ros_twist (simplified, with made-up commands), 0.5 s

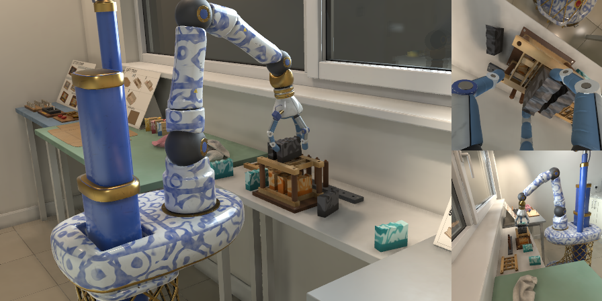R 439 7 187, 13 -9 -99, 1 100 -9, 86, tips 0 -50 147, 45 25 146, -45 25 146. Base. Camera -615 -1195 627, 53 80 -27, 82 -57 -5

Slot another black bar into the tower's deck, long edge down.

twist: {linear: {x: 0.004, y: -0.001, z: -0.013}, angular: {x: 0.00, y: 0.18, z: 0.00}}
gripper: {position: 0.071}
thumb: {thumb_x: 0.000, thumb_y: 0.000, thumb_z: 0.000}
index: {index_x: -0.002, index_y: 0.000, index_z: 0.000}
middle: {middle_x: 0.002, middle_y: 0.000, middle_z: 0.000}
cmd_vel: {linear: {x: 0.000, y: 0.000}, angular: {z: 0.000}}
